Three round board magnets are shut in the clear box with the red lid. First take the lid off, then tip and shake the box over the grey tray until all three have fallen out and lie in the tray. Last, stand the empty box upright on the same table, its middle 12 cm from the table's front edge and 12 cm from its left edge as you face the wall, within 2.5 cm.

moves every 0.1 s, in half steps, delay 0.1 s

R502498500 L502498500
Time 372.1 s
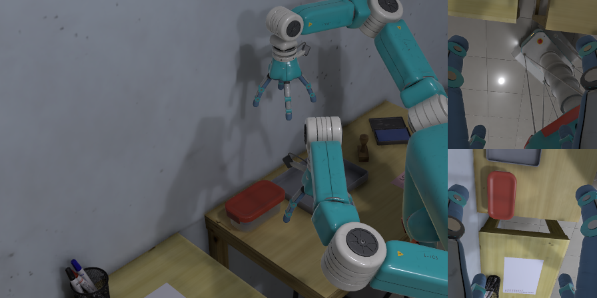C535 R525751650500600500507500400126t500427623i572500623m500572623r428500623e588711684 L539765555499600500493500600126t500573623i573500623m500427623r427500623e545730485

Ri502500499r498500499
Ri509500496r491500496
Ri512500494r488500494
Ri520500487r480500487
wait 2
Ri506500495r494500495
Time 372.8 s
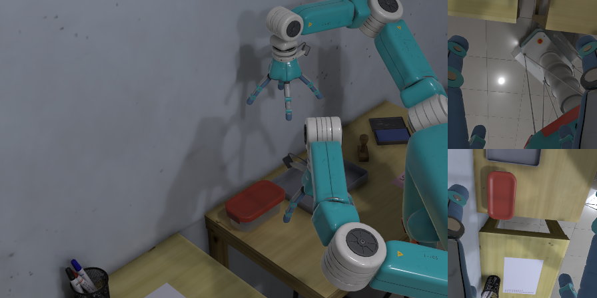C535 R525751650500600500507500400126t500427623i592500612m500572623r408500612e588711684 L539765555500600500493500600126t500573623i573500623m500427623r427500623e545730485

hold
Ri502500499r498500499
R500504502500498500500 L500500500504498497500
R496514503500494500500 L500502500507494495500e500500486
R494524503500490500500 L498506500513488490500e500500476
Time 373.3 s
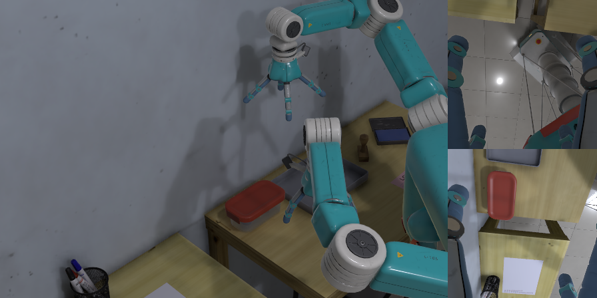C535 R525752650500600500508500400126t500427623i597500608m500572623r403500608e588711684 L539765556501600502492498600126t500573623i573500623m500427623r427500623e545730485

R493532505500486500500 L496508499518486485500
R491538507500484500500 L496514499521484482500
R489544508500482500500 L496514499523482482500
R487550506500480500500 L496516499523480480500
R487554508500478502500 L496516499525480480500
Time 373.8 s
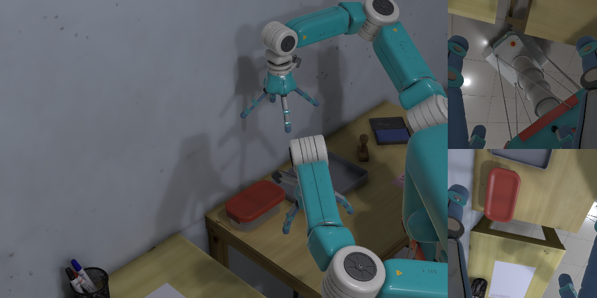C535 R522765652500600500524500403126t500427623i596500608m500572623r404500608e586714685 L538769556515596524474481595126t500573623i573500623m500427623r427500623e544738475

R485556508500478502500 L496516499525480480500
R485556510498478500500 L496514499525480480500
R485556510500478500500 L498516500523482480500
R485558508500478500500 L496516501523482482500
R485558508500476500500 L496516501525480482500
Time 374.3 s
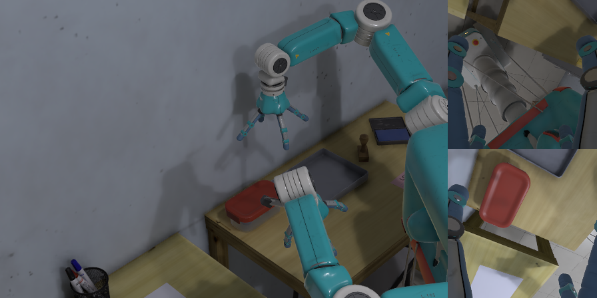C535 R517781654500600500545500410126t500427623i596500608m500572623r404500608e582717685 L537774556525584549453467582126t500573623i573500623m500427623r427500623e544751464

R485556508500476500500 L496516499525480480500
R485556508500478502500 L498516498525480480500
R485558508500480502500 L498516498525480480500
R485560504498482500500 L498516500523480480500
R482560503500486500500 L498516500523482480500
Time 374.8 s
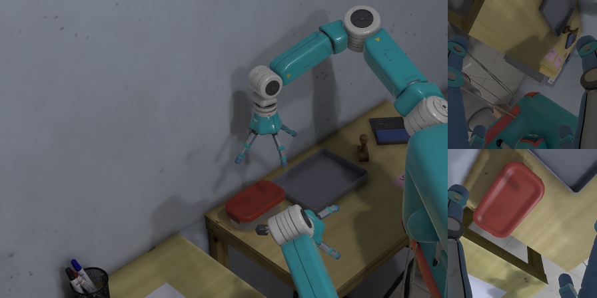C535 R513798656500600500562500421126t500427623i596500608m500572623r404500608e576721684 L535779557528564572432461562126t500573623i573500623m500427623r427500623e548766455

R482560501500488502500 L496518499525482480500
R481558497500490502500 L496518499525480482500
R481552497500494500500 L498516500523480482500
R483548495 L498516502523482480500
R485544494 L498514500523482482500
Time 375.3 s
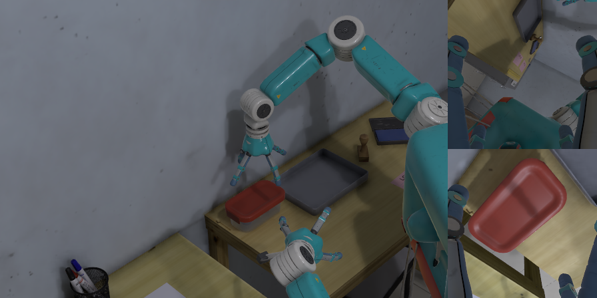C535 R507814656501600500568500426126t500427623i596500608m500572623r404500608e567726681 L534783557523541588416463539126t500573623i573500623m500427623r427500623e555781449

R487538494 L500512500520484485500
R489530496 L500510500514488488500
R491524497 L500506502511492490500
R496516499 L500502502507494495500
R500504498 L502500500
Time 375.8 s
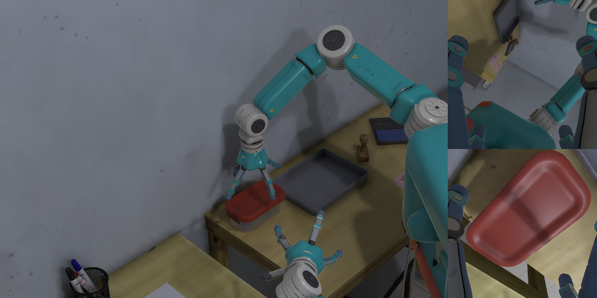C535 R504823654500600500568500426126t500427623i596500608m500572623r404500608e561730678 L533786557517526595409468525126t500573623i573500623m500427623r427500623e561790447

hold
hold
hold
hold
hold
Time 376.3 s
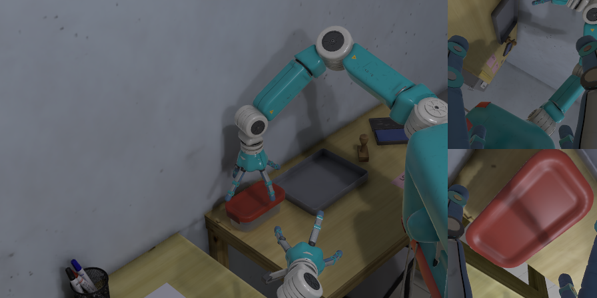C535 R504823654500600500568500426126t500427623i596500608m500572623r404500608e561730678 L533786557517526595409468525126t500573623i573500623m500427623r427500623e561790447

R502494502 L504494501
hold
hold
R502496500 L502498500
hold
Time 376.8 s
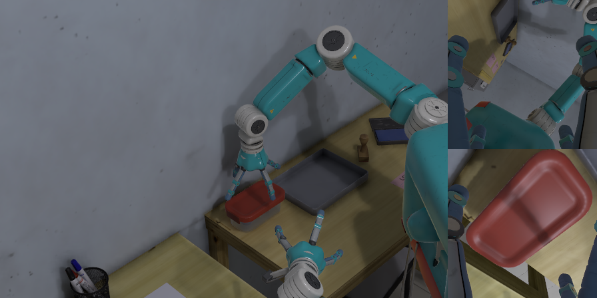C535 R504822654500600500568500426126t500427623i596500608m500572623r404500608e562730678 L533786557517526595409468525126t500573623i573500623m500427623r427500623e561790447

R502502500t500505500m500495500
R504518501500498500500t500512500m500488500
R507536503t500512500m500489500e491508495
R507546503t500510499m500490499
R502546502t500507500m500490500
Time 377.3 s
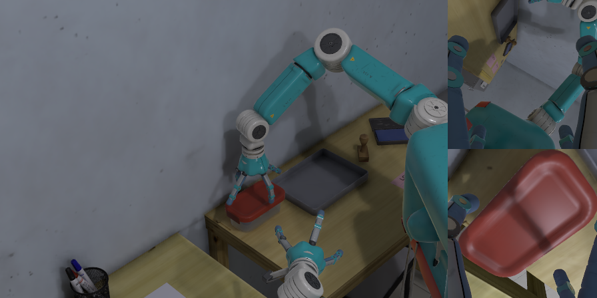C535 R505829655500600500568500427105t500441623i596500608m500560623r404500608e559732677 L533786557517526595409468525126t500573623i573500623m500427623r427500623e561790447

R502538502t500505500m500489500
R502526500t500505500m500488500
R502512500t500500501m500491500
Rt500513501i497500502m500474498r503500502
Rt500527499i495500505m500459492r505500505
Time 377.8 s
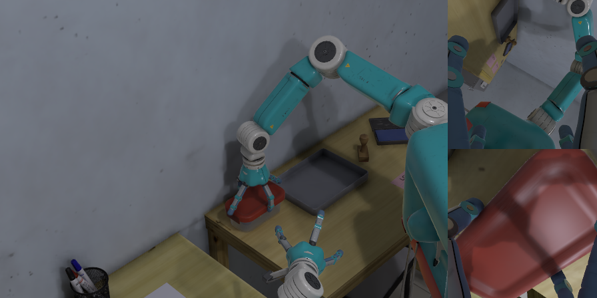C535 R505836655500600500568500427097t500442623i596500609m500553623r404500609e557736676 L533786557517526595409468525126t500573623i573500623m500427623r427500623e561790447

Rt500531497i495500504m500458490r505500504
Rt500534495i495500504m500455486r505500504
Rt500535494i495500504r505500504 Li504500498r496500498
Ri495500504m500454486r505500504 Li512500494r488500494
Rt500533495r505500504 Li515500492r485500492
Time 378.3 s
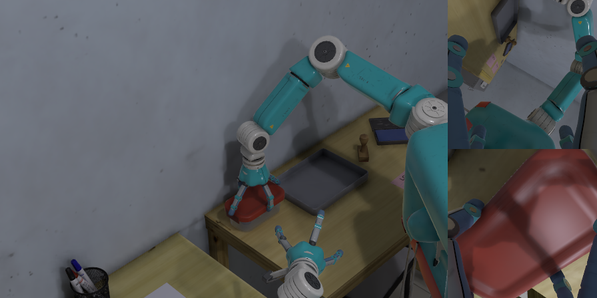C535 R505836655500600500568500427093t500444623i593500612m500551623r408500612e557736676 L533786557517526595409468525126t500573623i577500621m500427623r423500621e561790447

Li513500492r487500492
Li511500492r489500492
Li510500492r490500492
Li507500495r493500495
Li504500497r496500497
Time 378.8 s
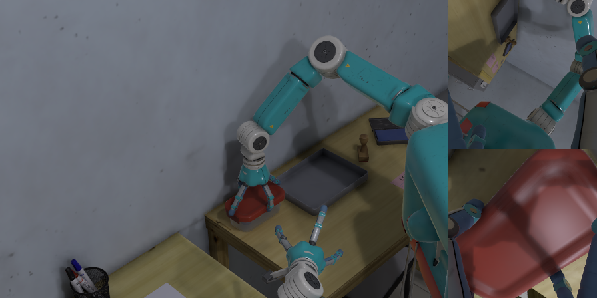C535 R505836655500600500568500427093t500444623i593500612m500551623r408500612e557736676 L533786557517526595409468525126t500573623i595500610m500427623r405500610e561790447

R502498502 L502496500e499494496
R502488502e507500507 L502486500e497482496
R500472502500500502500e512494514 L502470500e500466498
R500454500e515484516 L502456502e500452498
R502442500e517478518 L502448500e498446498
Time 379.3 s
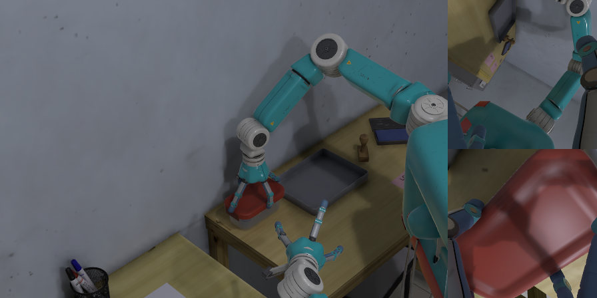C535 R505830655500600500568500427093t500444623i592500612m500551623r408500612e560734679 L533780557517526595409468525126t500573623i596500609m500427623r404500609e561783446

R502446500e514480514 L502450500e500450498
R500452500e510478511 L502454500e502454500
R502454500e507476507 L502456500e502454500
R502454500e507478507 L502456500e502454500
R502456500e507482509 L502458500e502454500
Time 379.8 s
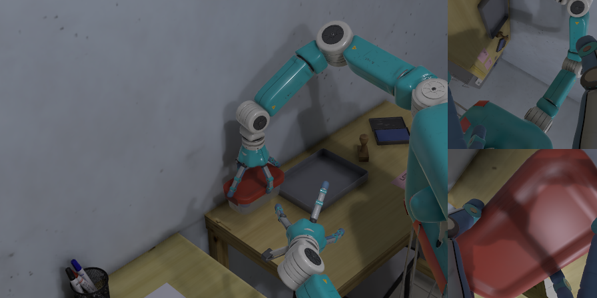C535 R505817655500600500568500427093t500444623i592500612m500551623r408500612e563728682 L533767557517526595409468525126t500573623i596500609m500427623r404500609e561769446

R502466502e505486507 L502466500e504458499
R502480502e505500505 L502480500e504472499
Re503510504 Le502490500
hold
hold
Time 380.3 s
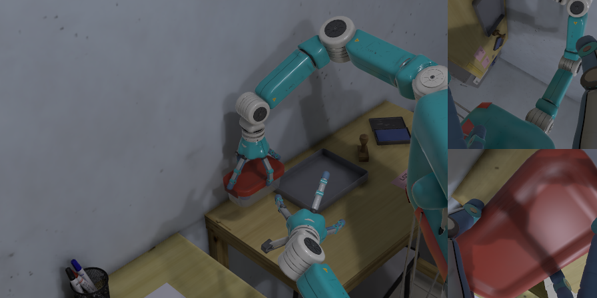C535 R505814655500600500568500427093t500444623i592500612m500551623r408500612e564727683 L533763557517526595409468525126t500573623i596500609m500427623r404500609e561763445

hold
L502496500
hold
Le495484495
Le492472489
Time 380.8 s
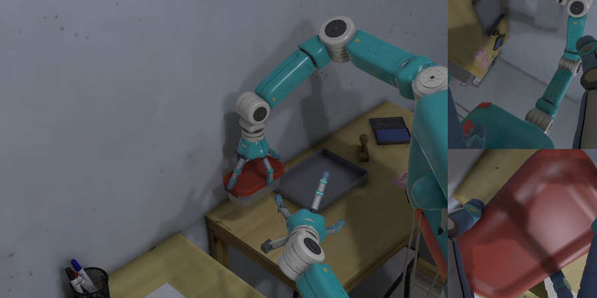C535 R505813655500600500568500427093t500444623i592500612m500551623r408500612e564727683 L533763557517526595409468525126t500573623i596500609m500427623r404500609e561762445

R502490500 L500496500502500498500t500495500m500505500e493476493
R502474498 L499498504505502493500t500494502m500509503e497500505
R501458496 L497498509510504488500t500499500m500501500
R504446489496500501500 L494498513515506481500t500496501m500507502
R507434483494500501500 L490498516516506475500t500484503i498500502m500524503r502500502
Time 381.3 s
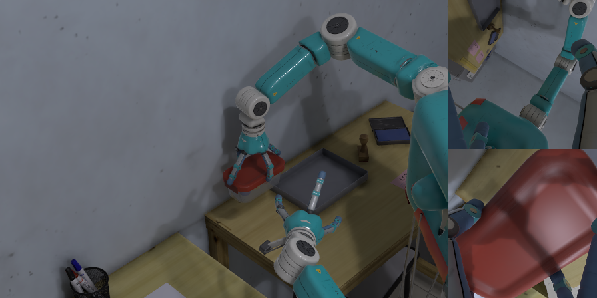C535 R505806654500600499568499427093t500444623i592500612m500551623r408500612e566724684 L532763559522518596407475526122t500568624i596500609m500433625r404500609e560764448

R511430470490500502500 L491500518520506473500t500499499i500500499m500499499r500500499
R513428457486500502500 L491500518522506472500t500494501i499500501m500509501r501500501
R518430447482500503500 L491500518522508470500t500508497i501500499m500488496r498500499
R519434442480500503500 L489498518522508470500i503500498m500491497
R521436442480500503500 L489500520522508470500i502500498
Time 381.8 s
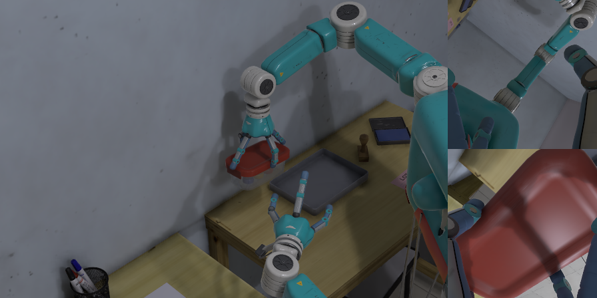C535 R509788642497599485568491427093t500444623i592500612m500551623r408500612e571717687 L529763564530491595405495529114t500565624i595500610m500437624r405500610e562776459

R519436440478500503500 L491498520522508472500
R519438438478500503500 L491500520520508471500
R519438438479500505500 L491500520520506471500
R521438440481500505500 L491500520522506470500
R521438440480500503500 L491498520522508472500
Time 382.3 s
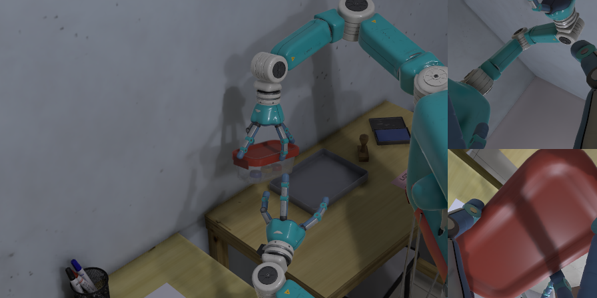C535 R514772625494594466569480430093t500444623i592500612m500551623r408500612e574713688 L526763569530464588408515537121t500567623i596500608m500433623r405500610e564783473

R519438440478500503500e504484497 L491498520522508472500
R519438440478500503500e504482497 L491500518522508470500
R520438438478498503500e501484496 L491500520520508471500
R521438440480500503500 L491498520520508471500
R519442442480500503500 L491498520522506470500
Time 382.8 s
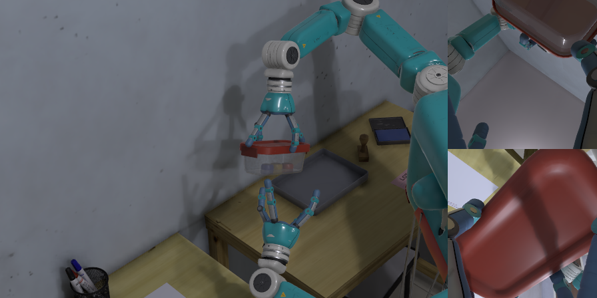C535 R519755608491586449569469435093t500444623i592500612m500551623r408500612e575709687 L522763574524440576418530549121t500567623i596500608m500433623r405500610e566787488

R516446447483500505500 L493498519520506473500
R515454455485500504500 L495498517517506477500
R512460464486500502500 L494498513515506479500
R510470472490500502500 L496498511512504484500
R509478478494500501500 L499496508508502489500
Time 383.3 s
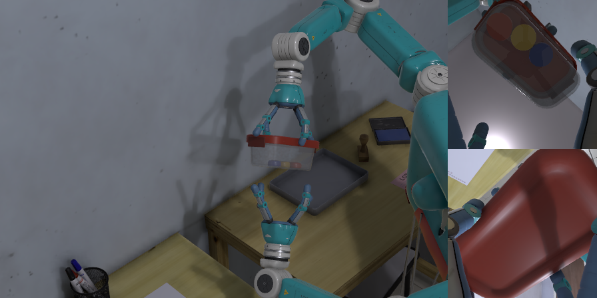C535 R522744596489578438570462440093t500444623i592500612m500551623r408500612e574707686 L520763577513425565428538558121t500567623i596500608m500433623r405500610e569787498

R504486489496498501500 L501496504
hold
hold
hold
hold
hold
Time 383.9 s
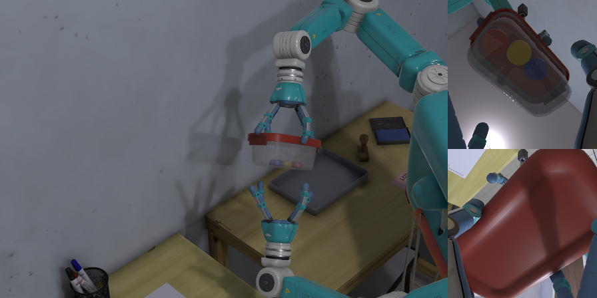C535 R522743594489577437571461441093t500444623i592500612m500551623r408500612e573707685 L520763578511423563429539559121t500567623i596500608m500433623r405500610e569787501

Le493494495
hold
L502494502t500494500m500505500r499500499e489490492
L504484514t500487500m500512500e487488494
L504470524t500488500m500512500
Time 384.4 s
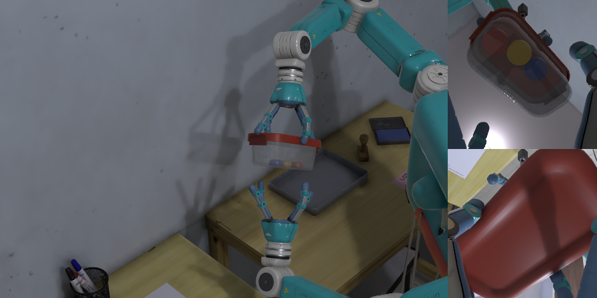C535 R522743594489577437571461441093t500444623i592500612m500551623r408500612e573707685 L520761579511423563429539559110t500561623i596500608m500438623r405500610e567785499

L507462531t500492500m500511500
L507462531t500496500m500512500
L506468525t500496500m500512500
L505476519t500495500m500512500
Lt500493500m500512500
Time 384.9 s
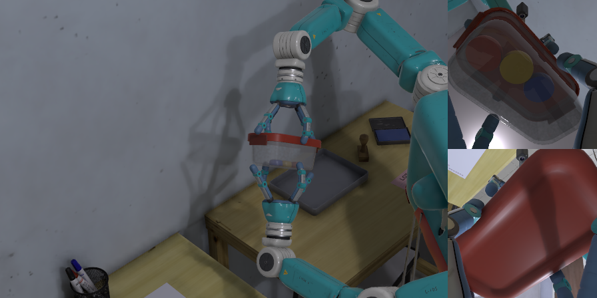C535 R522743594489577437571461441093t500444623i592500612m500551623r408500612e573707685 L521753586511423563429538560083t500551623i596500608m500455623r405500610e566782502

Lt500492500m500499500
Lt500492500
Lt500491500
Lt500488500
Lt500495499i499500501m500511499
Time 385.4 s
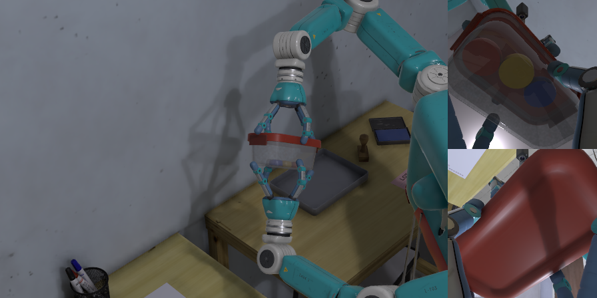C535 R522743594489577437571461441093t500444623i593500612m500551623r408500612e573707685 L521753587511423563429539559074t500540623i596500608m500453623r405500610e566782502

Lt500486496i496500504m500530493r501500501
Lt500476491i495500504m500544484r504500503
Lt500472490i495500504m500543483r506500505
Lt500469488i495500504m500544482r506500504
Lt500470489i495500504r505500504
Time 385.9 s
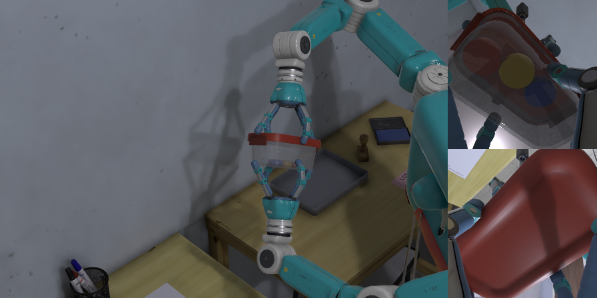C535 R522743594489577437571461441093t500444623i593500612m500551623r408500612e573707685 L521753587511423563429539559070t500540623i591500613m500456623r411500614e566782502

Li494500504r506500504
Li494500504r506500504
Li495500503r504500502
Li495500503r504500503
R505490503
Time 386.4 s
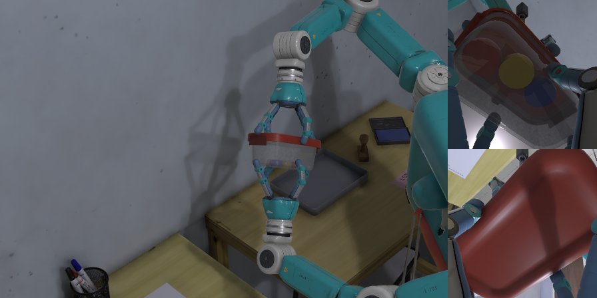C535 R522743594489577437571461441093t500444623i593500612m500551623r408500612e573707685 L521753586511423563429539559070t500540623i583500618m500456623r414500616e566782502

R506486509 Li496500502r505500503
R504480514 Lr502500502
R504480514
R504480514 Li496500502r504500502
R506480513
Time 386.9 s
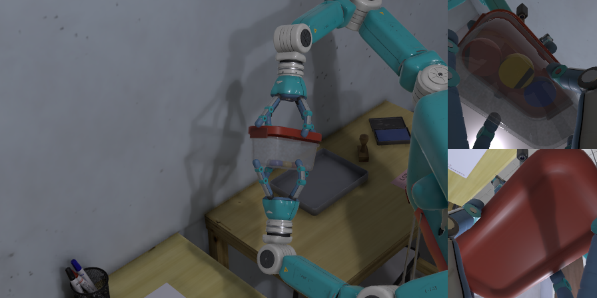C535 R523739597489576437571461441093t500444623i592500612m500551623r408500612e576706686 L521753586511423563429539559070t500540623i581500620m500456623r413500616e566783502

R506478515
R505476519 Lr506500503
R505472521
R505472519
R506482511
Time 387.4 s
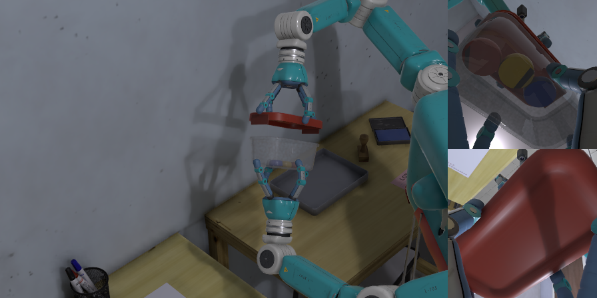C535 R524733603489576437571461441093t500444623i592500612m500551623r408500612e580705688 L521753586511423563429539559070t500540623i580500620m500456623r415500617e566782502

hold
hold
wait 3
R502500500
hold
hold
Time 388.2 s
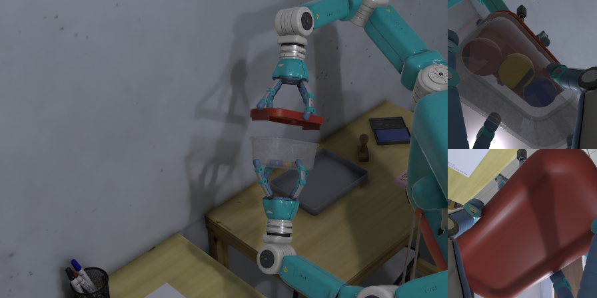C535 R524732603489577437571461441093t500444623i592500612m500551623r408500612e580705688 L521753586511423563429539559070t500540623i580500620m500456623r415500617e566782502

R500498502
R499508516504502499500 Lm500543483r506500503
R495520533506502499500
R491528548510500498500t500532495i495500504m500455487r505500504 L502496502
R487534559512498498500
R484544567514500498500
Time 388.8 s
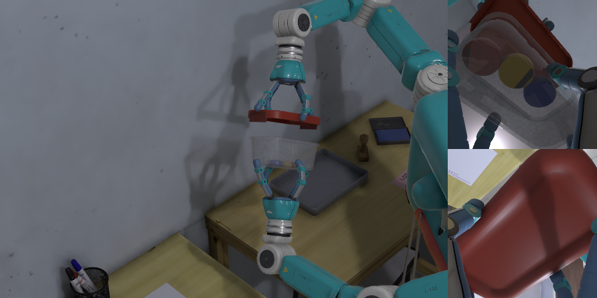C535 R523737609489579440570463439093t500444623i593500612m500551623r408500612e582706689 L521753587511423563429539559070t500540623i580500620m500456623r415500617e566782502

R484550576516500497500i493500505r507500505
R484552579516500497500
R481552582516500497500
R481554584518500497500t500531496i495500504m500456488r506500504
R481556582518500497500
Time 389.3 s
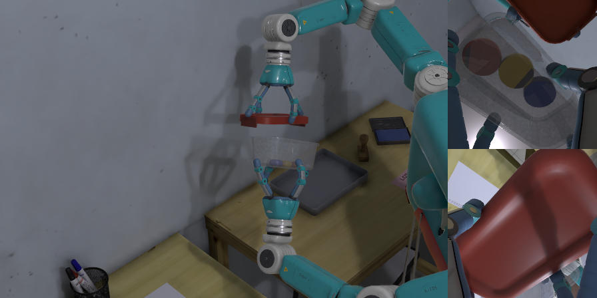C535 R517753633492588453570471434093t500444623i592500612m500551623r408500612e586709692 L521753587511423563429539559070t500540623i580500620m500456623r415500617e566782502

R482558578518500497500
R481564574518500497500i493500505 Lt500471490m500542484r504500503
R481572562518502497500e486514498
R482582550520502497500e479514495
R483590533520500497500
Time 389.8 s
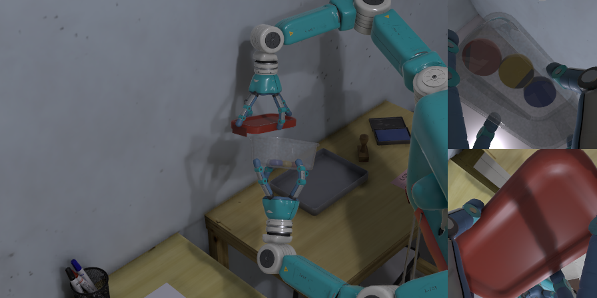C535 R511772653495595468568480430094t500444623i592500612m500551623r408500612e582713692 L521753587511423563429539559070t500540623i580500620m500456623r415500617e566782502

R485596519518500497500i495500504
R487598506516500497500
R488598498516500497500
R489600494516500497500i493500505
R489600492516500499500
